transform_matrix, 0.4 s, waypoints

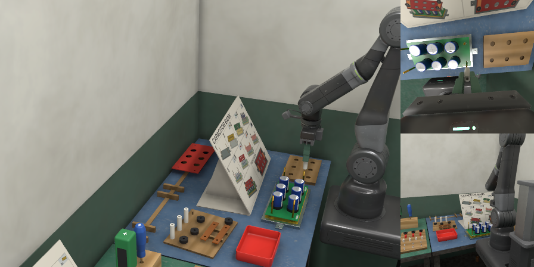R 263 -89 932, 0 0 -100, 0 -100 0, 13. Base. Camera 108 1512 1766, 29 -85 -43, -94 -33 2
matrix: 1.000 0.003 0.003 0.263 0.003 -1.000 0.002 -0.089 0.003 -0.002 -1.000 0.932; gripper: 0.013
base: 0.000 0.000 0.000

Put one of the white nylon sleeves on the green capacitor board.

matrix: 1.000 0.001 0.004 0.264 0.001 -1.000 0.003 -0.088 0.004 -0.002 -1.000 0.907; gripper: 0.000
